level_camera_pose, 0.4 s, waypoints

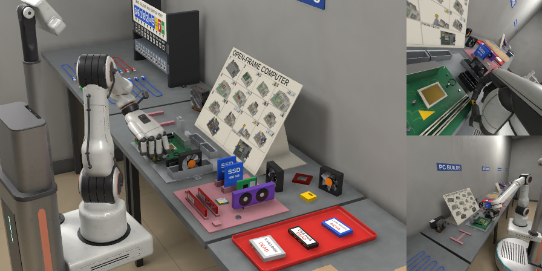R -181 1064 2071, 5 100 -4, 74 -6 -67, 0, tips 18 51 155, 30 79 157, 9 63 99, -14 59 88, -31 58 80. Base. Camera 1888, 0 42 91, 100 0 0
R455766768505600496574494433000t500500500i500500500m500500500r500500500l500500500 B500500500

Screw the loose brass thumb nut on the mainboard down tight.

Rt508503497i497498498r500500499
